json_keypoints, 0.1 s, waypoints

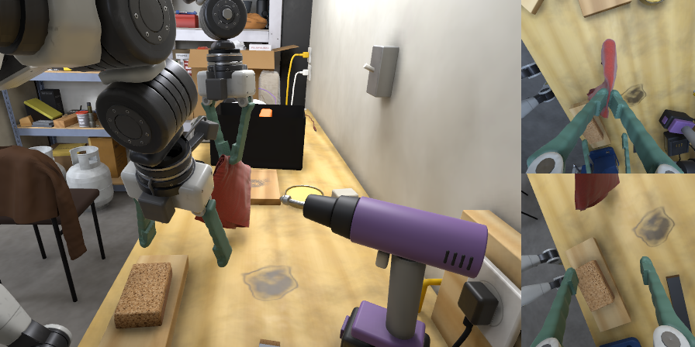R 560 -124 1011, 0 38 -93, 97 -24 -10, 110. L 617 66 1082, 5 -6 -100, 90 -42 7, 2. Camera 662 -543 1309, 2 92 -39, 100 -2 2
{"right": {"points": [560.1, -169.2, 1121.8, 497.3, -108.7, 1016.9, 622.6, -139.5, 1004.2]}, "left": {"points": [611.8, 72.8, 1202.1, 627.5, 60.8, 1083.2, 607.3, 70.3, 1081.7]}}

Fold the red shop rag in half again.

{"right": {"points": [560.8, -169.8, 1121.4, 498.0, -108.9, 1016.8, 623.5, -138.6, 1004.4]}, "left": {"points": [614.1, 62.8, 1199.4, 624.5, 53.4, 1079.8, 604.7, 56.2, 1079.5]}}
